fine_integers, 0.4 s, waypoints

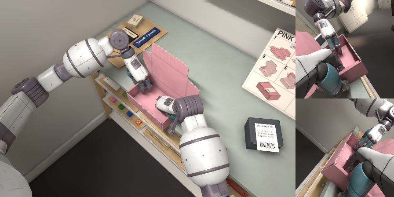R 753 94 827, 25 -2 -97, 0 100 -2, 80, tips 21 8 153, 30 107 155, 5 109 155. L 761 303 835, 3 0 -100, 0 100 0, 4, tips 22 -48 151, 29 -71 152, 6 -72 152. Base. Camera 339 -284 1780, 35 45 -82, 72 -69 -7
75264,9446,82668,-47,28896,-249,7979,2084,774,15289,2973,10727,15523,537,10859,15464,76106,30334,83459,22,31117,-50,394,2185,-4756,15088,2947,-7145,15212,569,-7236,15218,0,0,0

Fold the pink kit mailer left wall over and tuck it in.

75368,9249,81226,-155,28919,-870,7892,2093,780,15290,3206,10562,15590,535,10839,15462,76381,30183,82852,30,31156,-76,512,2099,-4697,15161,2986,-7398,15310,568,-7413,15353,14,-6,-2
